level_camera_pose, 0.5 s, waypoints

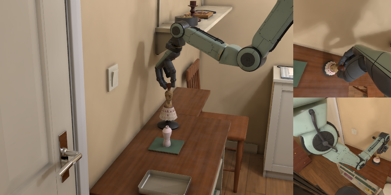R 110 503 1688, 27 94 -21, -72 34 60, 17, tips 20 39 148, 31 76 150, 8 73 149, -13 50 69. Camera 713, 0 32 95, 100 -1 0
R528626672527594479428534560017t500500500i500500500m500500500r500500500

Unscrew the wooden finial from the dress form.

R527626672534594502406534496002t502523492i498487496m500491496r500501498
